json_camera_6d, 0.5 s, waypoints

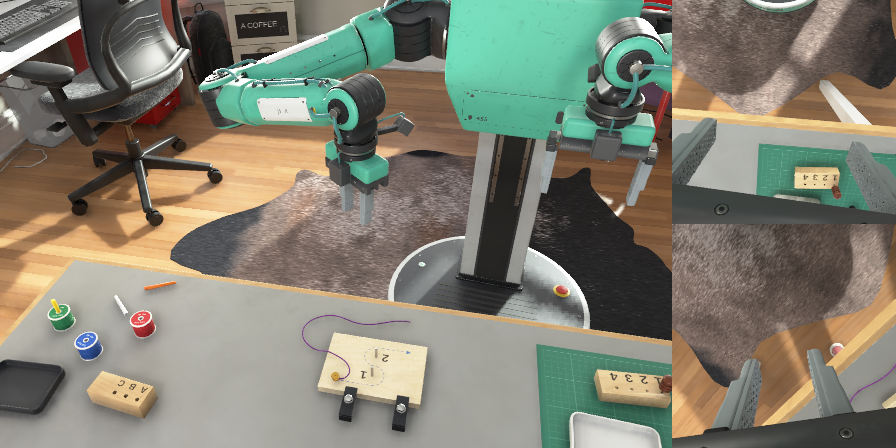R 36 -24 979, 3 77 63, 61 49 -63, 40. L 374 -51 829, 3 78 63, 95 17 -26, 110. Camera 1488, -4 -78 -63
{"right": {"position": [0.036, -0.024, 0.979], "rotation": [0.794, -0.403, 0.455, 0.607, 0.488, -0.627], "gripper": 0.040}, "left": {"position": [0.374, -0.051, 0.829], "rotation": [0.312, -0.603, 0.734, 0.950, 0.169, -0.264], "gripper": 0.110}}

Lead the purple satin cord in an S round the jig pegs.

{"right": {"position": [0.075, 0.051, 0.928], "rotation": [0.964, -0.189, 0.185, 0.262, 0.599, -0.757], "gripper": 0.040}, "left": {"position": [0.447, -0.056, 0.829], "rotation": [0.311, -0.605, 0.733, 0.950, 0.167, -0.265], "gripper": 0.110}}
